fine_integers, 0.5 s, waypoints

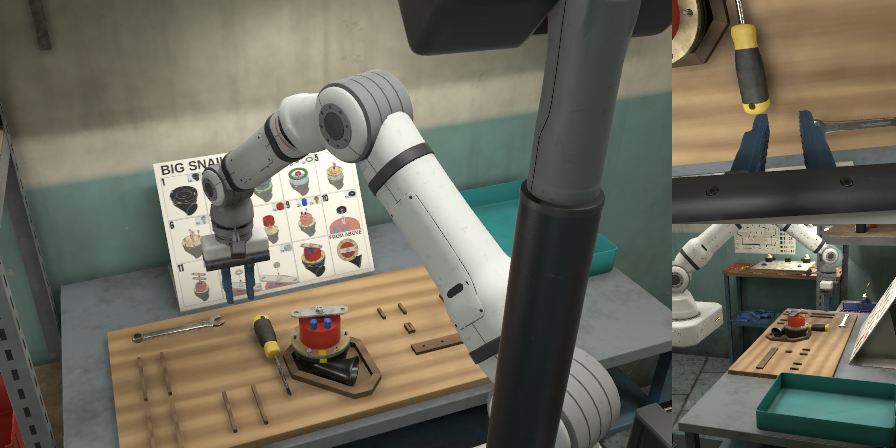R 627 238 975, -1 0 -100, 4 100 0, 27. Base. Camera -400 420 1704, 82 -29 -50, -34 -94 -1
62729,23818,97487,-555,-31330,18,2652,0,0,0

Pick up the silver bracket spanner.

66020,27359,95859,11239,-29308,-104,2652,3,2,0
